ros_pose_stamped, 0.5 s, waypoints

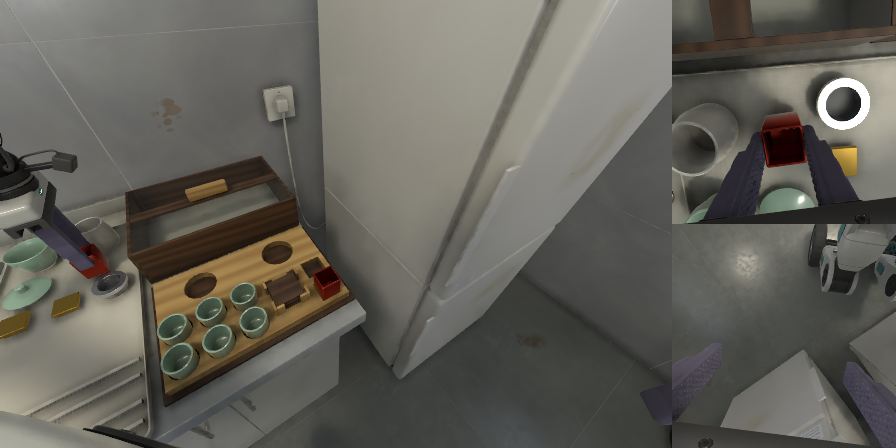R 270 -319 1000, 0 0 -100, 0 100 0, 128. L 357 602 860, 0 0 -100, -66 -75 0, 39. Base. Camera 150 20 1273, 70 17 -69, 23 -97 0
right_pose: {position: {x: 0.2700, y: -0.3195, z: 1.0001}, orientation: {x: 0.001, y: 1.000, z: 0.000, w: 0.000}}
right_gripper: {position: 0.1280}
left_pose: {position: {x: 0.3572, y: 0.6018, z: 0.8600}, orientation: {x: 0.936, y: -0.352, z: 0.000, w: 0.001}}
left_gripper: {position: 0.0389}
base: {forward: 0.0000, left: 0.0000, turn_left: 0.000}

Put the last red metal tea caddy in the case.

right_pose: {position: {x: 0.2699, y: -0.3197, z: 1.0001}, orientation: {x: 0.001, y: 1.000, z: 0.000, w: 0.001}}
left_pose: {position: {x: 0.3686, y: 0.5550, z: 0.9377}, orientation: {x: 0.933, y: -0.359, z: 0.001, w: 0.000}}
left_gripper: {position: 0.0289}
base: {forward: -0.0001, left: -0.0001, turn_left: 0.000}
